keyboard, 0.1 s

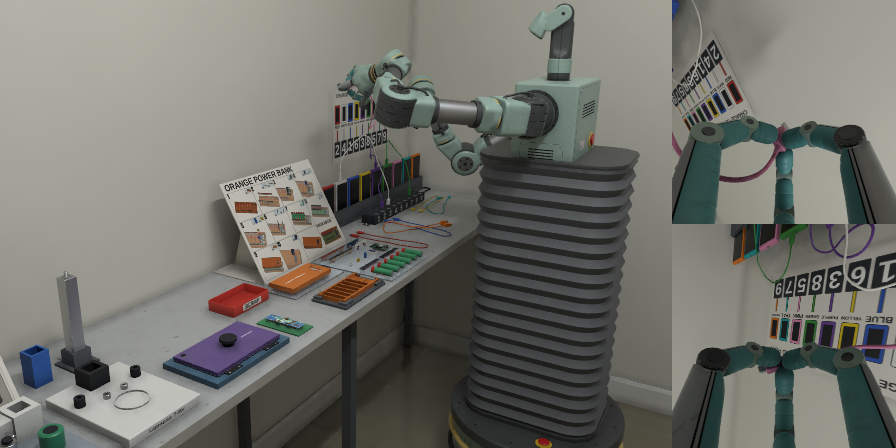R 231 283 2349, -19 36 92, -93 -36 -5, 2, tips 0 -13 136, 8 2 133, -5 4 127. L 29 187 2061, -58 32 75, -78 5 -62, 9, tips 0 6 131, 14 -7 132, -14 -8 132. Base. Camera 679, 0 29 96, 100 0 0

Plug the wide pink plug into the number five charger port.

R> f21 s6 k3 q1 j5 x2 L> d9 r21 w6 k1 j8 x9
